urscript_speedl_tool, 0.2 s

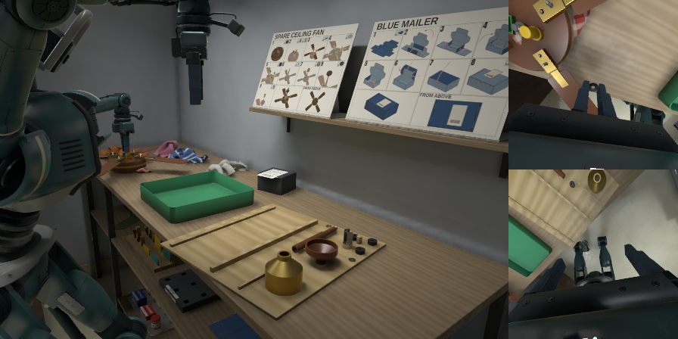R -118 54 764, 0 100 0, 10 0 -99, 110. L -555 336 1545, 1 100 0, 65 -1 -76, 16. Base. Camera 477, 0 26 96, 100 -1 0

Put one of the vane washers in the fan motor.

speedl(in_tool([0.000, 0.000, 0.000, 0.00, 0.00, 0.00]), a=5) # right
rq_move(0) # right
speedl(in_tool([0.019, -0.229, 0.007, -0.03, 0.02, -0.92]), a=5) # left
rq_move(255) # left
set_base([0.000, 0.000, 0.00])
